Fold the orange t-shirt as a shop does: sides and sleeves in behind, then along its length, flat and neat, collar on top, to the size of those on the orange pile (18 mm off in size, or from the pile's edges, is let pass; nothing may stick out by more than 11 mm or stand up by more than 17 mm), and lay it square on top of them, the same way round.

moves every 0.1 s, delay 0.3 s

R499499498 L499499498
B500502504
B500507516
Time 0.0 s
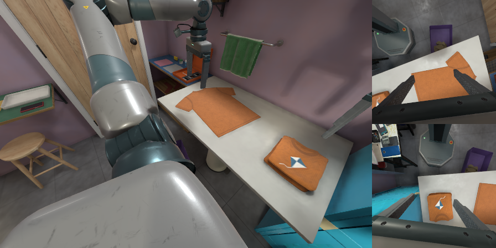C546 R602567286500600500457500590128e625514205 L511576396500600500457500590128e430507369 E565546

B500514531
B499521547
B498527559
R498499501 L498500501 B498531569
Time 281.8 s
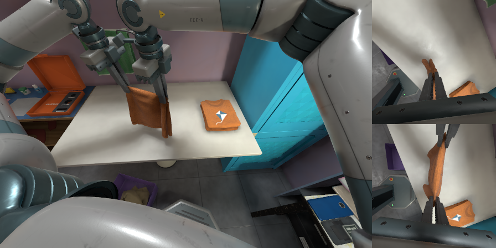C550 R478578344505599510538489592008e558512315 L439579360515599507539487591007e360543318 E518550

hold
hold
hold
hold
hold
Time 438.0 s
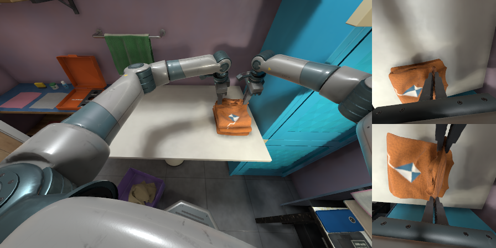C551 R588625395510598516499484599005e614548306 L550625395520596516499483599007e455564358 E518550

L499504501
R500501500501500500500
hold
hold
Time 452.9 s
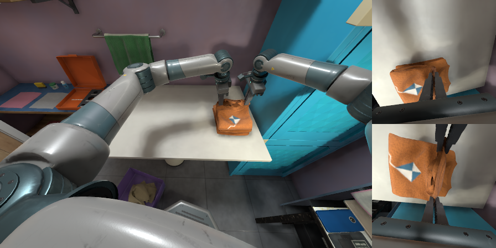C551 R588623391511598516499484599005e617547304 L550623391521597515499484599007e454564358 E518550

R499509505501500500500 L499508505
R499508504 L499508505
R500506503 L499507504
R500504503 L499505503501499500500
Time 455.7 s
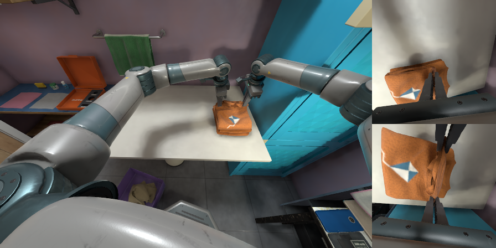C551 R588627394511598517499483598005e616549305 L550628394521596517500483598007e455566357 E518550

R500482488 L499483490
R500481488499501500500 L500481488e500490501
R500481487 L500480487499500499500e498490501
R500480486 L500480486e498490501
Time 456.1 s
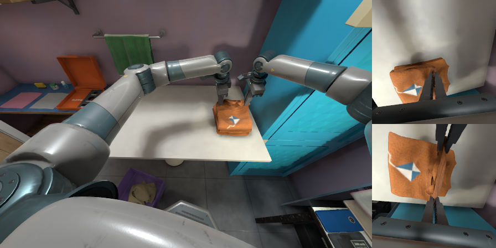C551 R588623391511598516499484599005e618547303 L550624391520597516500484599007e455564358 E518550

R500479485 L499480485499500500500e501490501
R500480483499500500500 L499479484499500500500
R500480482 L499478483
R499479482 L499478482499500500500
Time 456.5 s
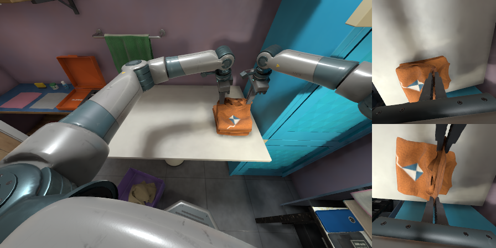C551 R588618388511598516500484599005e620543301 L551618388521597515500485599007e454561358 E518550

R499478481 L499479481
R499478480499499500500 L499479480
R500478480 L499479480499500500500
R500479479 L499479479
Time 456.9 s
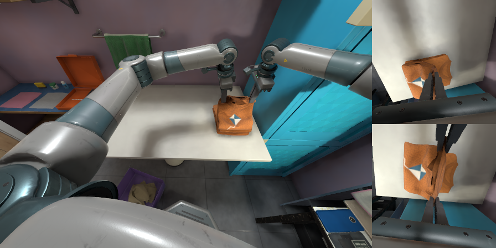C551 R588611383511598515500485599005e623539298 L551611383521597514500485599007e453557358 E518550

R500481478499500500500 L499480478
R500481477499500500500 L500480477499500501500
R500481477 L499481477
R500482476498500501500 L499483476
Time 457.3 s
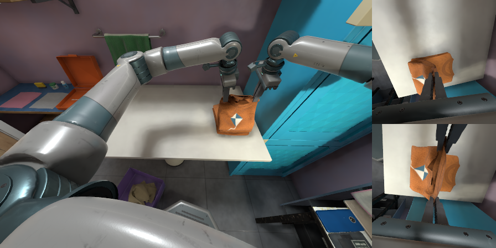C551 R588605377510598515500485599005e627535295 L550605377521597513500486599007e453554359 E518550

R499484475e509490489 L499484475499499500500
R500485475 L499486475498499500500
R499487475 L499486475
R499489474498500500500 L499488475498500501500
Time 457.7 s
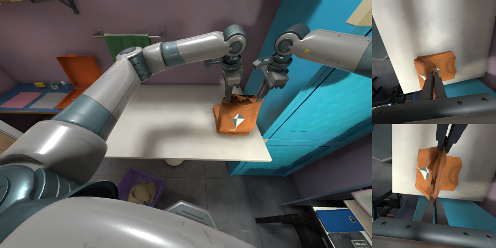C550 R588599370510599514500486599005e631532291 L551599370520597513501487599007e454551359 E518550

R499491475 L499490475
R499492475 L499493476
R499495476499500501500 L499496476
R499497477 L498498477
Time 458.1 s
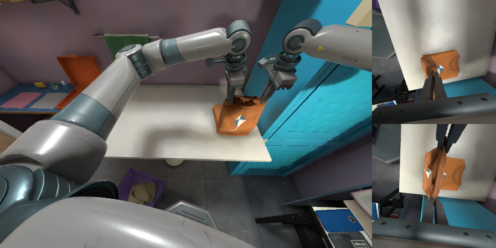C550 R588595362509599513500487599005e634529286 L551595363520597511500488599007e454549359 E518550

R499500478 L498499478499500500500e502499500
R499501480499499500500 L498501480e502499499
R499502482 L498502482
R499504483 L498504483
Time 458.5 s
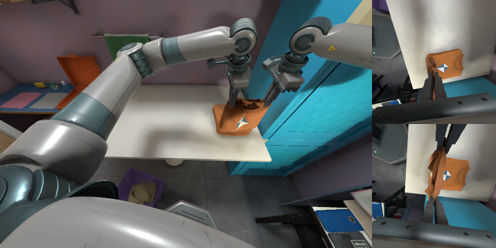C550 R588594355509599511501488599005e638529282 L551594355520597511501489599007e456548358 E518550

R499503485e505501494 L499502485
R499503486 L499503486
R499503488 L499503488
R499503489 L498504489
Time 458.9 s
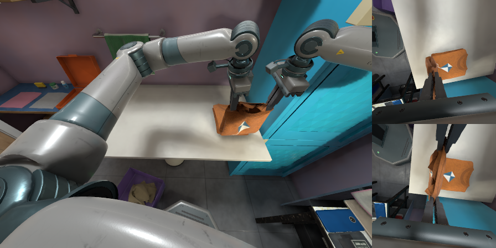C550 R588594349508599511500489599005e640529279 L550594350520598510501490599007e456547358 E518550

R499502491 L499503491
R499502493 L499502492
hold
R499500497
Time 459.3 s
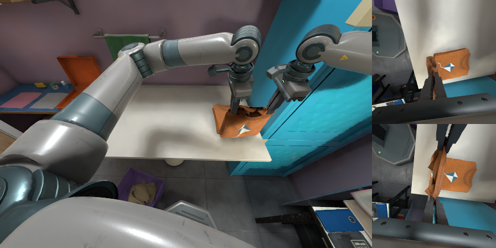C550 R588596346509599511500489599005e642529277 L550596346520598510501489599007e457548359 E518550

hold
hold
hold
hold
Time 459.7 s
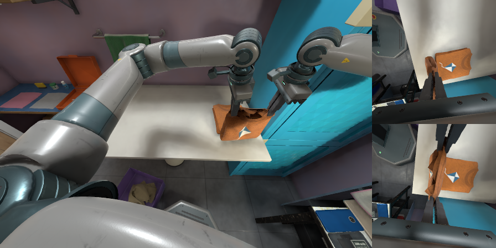C550 R588597344508599511500489599005e642530277 L550597344520598510501490599007e457549358 E518550

hold
hold
hold
hold
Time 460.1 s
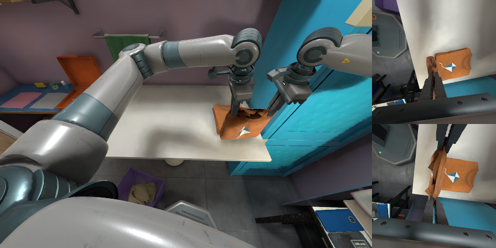C550 R588597344508599511500489599005e643530276 L550597344520598510501490599007e457549358 E518550

hold
hold
hold
R498500501500501500500 L498501500
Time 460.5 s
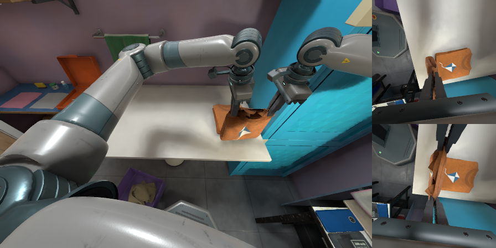C550 R588597344508599511500489599005e643530276 L550597344520598510501490599007e457549358 E518550

R498502502 L498502502
R498504504 L498504503500499501500
R498505505 L498505505
R498506506 L498506505
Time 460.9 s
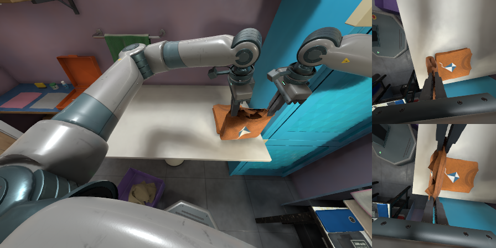C550 R588597344508599510500489599005e642530277 L550597344520598510501490599007e457549358 E518550

R498506507 L498506506
R498506508500499499500 L498506508
R498506510 L498506510
R499505511 L498505512
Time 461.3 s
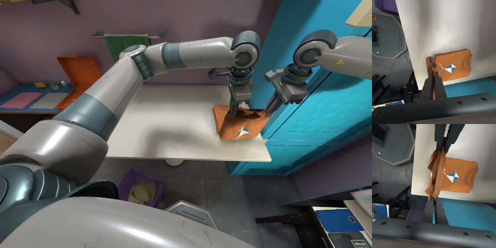C550 R588599346508599510501490599005e642531278 L550599346518598510500490599007e457550358 E518550

R499505513501500499500 L498505513
R499504514 L498504514
R499504516 L499504516
R500504517 L499504517501499499500
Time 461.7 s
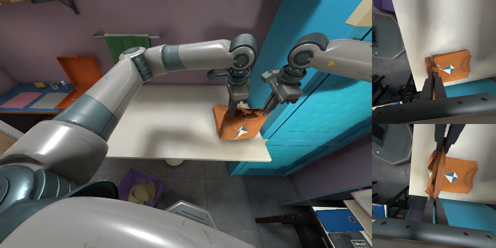C550 R588601349509599510500490599005e640532280 L550601349518598510500490599007e456551359 E518550

R500504518 L499504519
R500504519501500500500 L499504519501500499500
R500504519 L500505520
R500506520 L500506519
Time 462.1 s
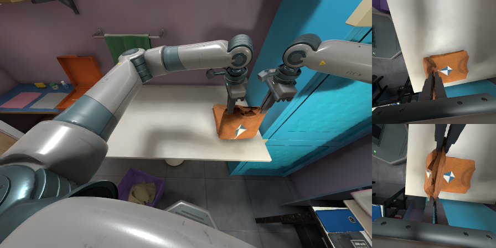C550 R588603354509599511501489599005e638533283 L550602354519598510500490599007e455552359 E518550

R500507520 L499507519501500500500
R499509520501500499500 L499509519
R499510519 L499510520
R499511518 L499511519
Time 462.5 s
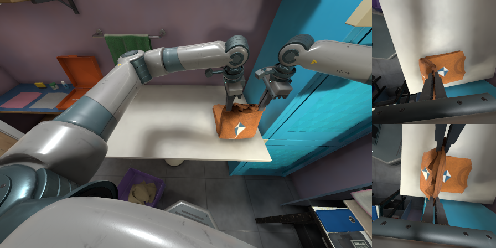C550 R588604361509599511501489599005e636534286 L550605361519598511500489599007e454554359 E518550

R500512518 L499512519501499499500
R500512518501500499500e488507513 L499512518
R499513518e488506512 L498513518
R499513518502499499500 L498513517501500499500
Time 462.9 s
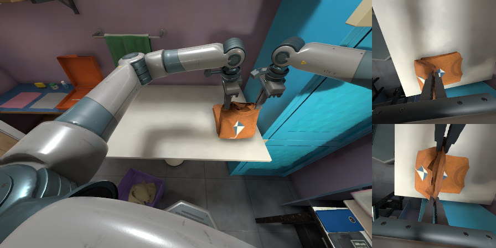C551 R588608367510599511501488599005e633536290 L550608367519598511500489599007e454555359 E518550

R499513517 L498514517
R499514516502500499500 L499514517
R500514516 L499514516502500500500
R500514515 L499514515
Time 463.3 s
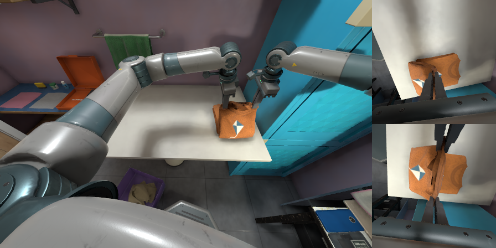C551 R588612373510599512501488599005e629538293 L550612373520597512500488599007e453558358 E518550

R500514514501500499500 L499514514
R499514513502500499500 L499514514
R499514513 L499514513502499499500
R499514512 L499514512
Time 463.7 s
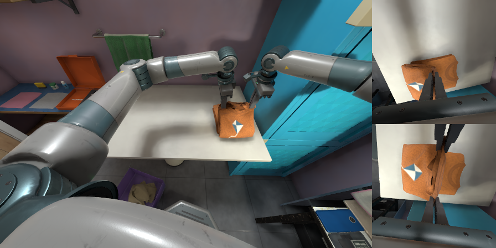C551 R588617378511599513501487599005e626541296 L550617378520597513500487599007e453561358 E518550

R499514511 L499513511
R500513510501499500500 L498513510501500500500
R500512509 L499512509
R500511508 L499512508
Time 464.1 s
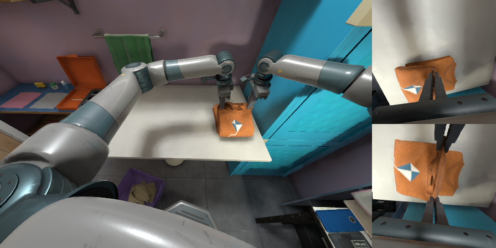C551 R588622382511598514501486599005e624544299 L550622382521597514500485599007e453563358 E518550

R499511507501500500500 L500511507
R499510507 L499510507
R500509506 L499509506
R500508505 L499508505
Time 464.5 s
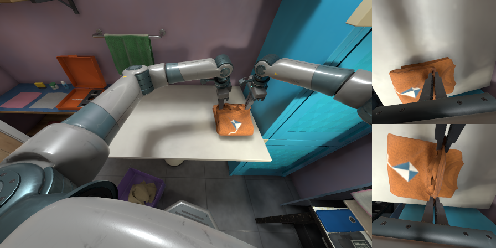C551 R588626385511598515500485599005e622547301 L550626385521597515500485599007e453566358 E518550

R500507504 L499507504
R500506503 L499506504
R500505503 L499504503
L500503502e504499500
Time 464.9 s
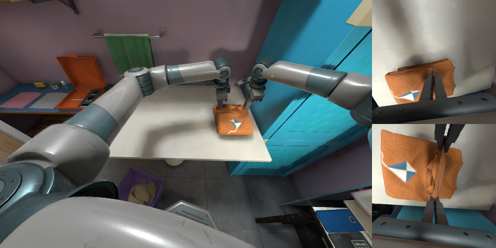C551 R588629387511598515501485599006e620549302 L550629387520597514500485599007e453567357 E518550

hold
hold
hold
R499499499 L499498499
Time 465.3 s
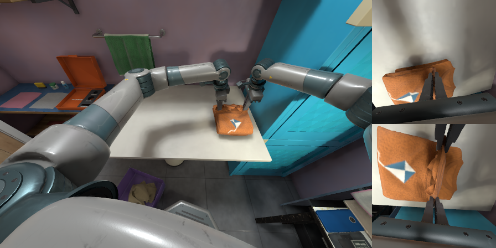C551 R588631388511598515501485599006e619550303 L550631389521597515500485599007e454568357 E518550

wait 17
R500500500 L499499500
R499500501500499500500 L500500501500499501500
R499501502 L500500502
R499501502499499500500 L500501502
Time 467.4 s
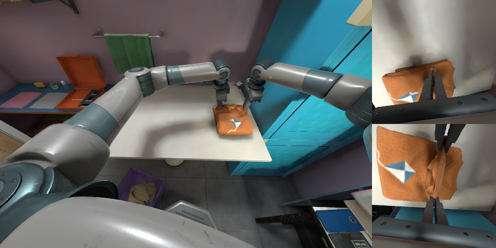C551 R588631389511598515501484599006e619550303 L550631389521597515500485599007e454567357 E518550

R499502503 L500502503
R500503503499500500500 L499503503499500500500
R500503504499500501500 L499503504
R500504504499500501500 L499503505499500500500
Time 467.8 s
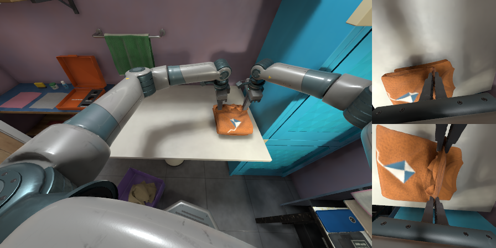C551 R588632389511598515500485599006e618551303 L550631389520597515500485599007e455567357 E518550

R500504504498500501500 L500503505499500500500
R499504504 L500504505
R499504504 L499504504498499500500
R499504504499500500500 L499505504
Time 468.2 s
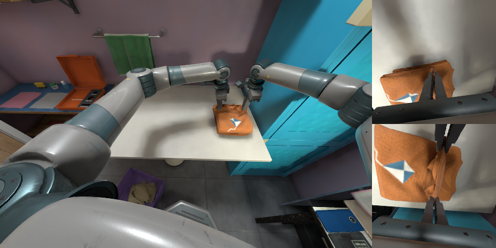C551 R588633391510599513500487599006e616552304 L550633391520597513500486599007e455568357 E518550

R500504504498500500500 L499504504
R500504503 L499504504499500501500
R500504503 L499504503499500501500
R500504502 L499504502
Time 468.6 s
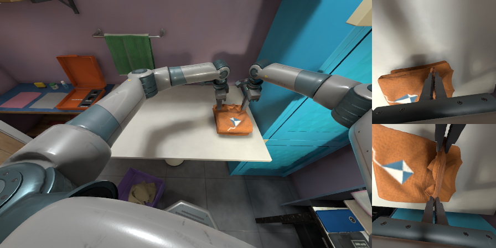C551 R588635392509599511500488599006e614553306 L550634392519597511500488599007e456569357 E518550

R500503502499499500500 L500503502499499500500
R500503502 L500502502
L500502501
R500502501500500499500 L499501501500500500500
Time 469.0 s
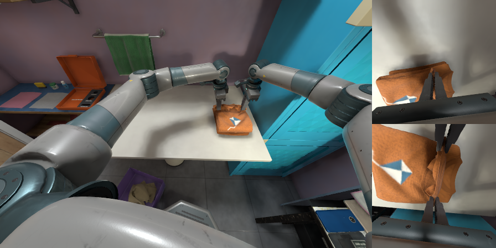C550 R588636394509599510501490600006e612555308 L550636394519598510500490599007e458569357 E518550

L499501500
hold
hold
hold
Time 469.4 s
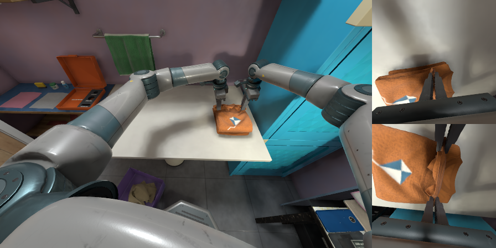C550 R588636394509599508500492600006e610555309 L551636394519598509500491600007e458570357 E518550

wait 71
R500499499 L499499500500500500500
R500497498501500500510 L499498501499500500507
R500496500502500500508 L499496503500500500500
R500495502502500500511 L500495504502500500512
R499494505503500500500 L500494505
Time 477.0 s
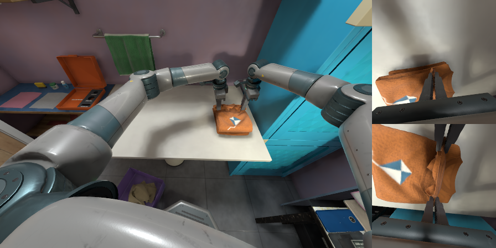C550 R588636394509599508500492600006e610555309 L551636394519598509500491600009e458570357 E518550

R499493507503500500526 L500494506504500500514
R499494508504500500500 L499494508504500500500
R499493509505500500514 L500494509505500500514
R499493510506500499500 L499493510506500500500
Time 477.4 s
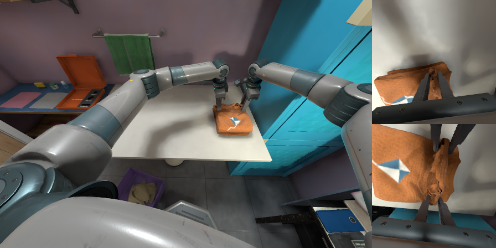C551 R588635395509599511500489599039e611554308 L550635395519598510500490599039e458569356 E518550

R499492510507500499512 L499493511507500500512
R500493511506500500500 L499492511506500499500
R500493510505500500506 L499493512505500500506
R500494510504500500500 L500494511504500500500
